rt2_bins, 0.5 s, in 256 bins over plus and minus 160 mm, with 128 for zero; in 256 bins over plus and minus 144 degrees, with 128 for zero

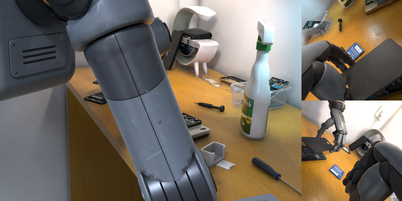R 466 -20 113, 35 24 -91, 76 50 42, 0, tips 25 42 81, 23 47 124, 6 44 75, -13 40 67. L 606 189 54, 0 0 -100, -22 98 0, 69, tips 17 -4 124, 28 -90 125, 6 -90 124, -14 -42 56. Base. Camera -295 -581 377, 77 55 -32, 59 -81 4

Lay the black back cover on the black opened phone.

0 128 128 128 128 128 128 255 128 128 128 128 128 128 128 128 128 128 128 128 130 119 126 128 128 118 111 128 128 128 128 128 128 128 128 128 128 128 128 128 128 128
